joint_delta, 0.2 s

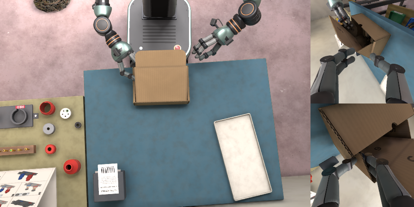R joints -15 -1 93 85 -36 -153, 498 -93 956, 78 58 -22, -42 75 50, 2, tips 0 -21 145, 12 -4 145, -12 0 146. L joints -21 21 112 78 -50 -89, 431 150 1006, 55 -73 -40, 5 51 -86, 34, tips 0 26 145, 12 -25 146, -12 -25 146. Torso joints 872. Base. Camera 799 -20 2161, -15 0 -99, 0 100 0

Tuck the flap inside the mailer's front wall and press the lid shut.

R501501495499498505498t500505499i500495497m500490495 L527517494521444599499t500500500i500501500m500500500 B500500500
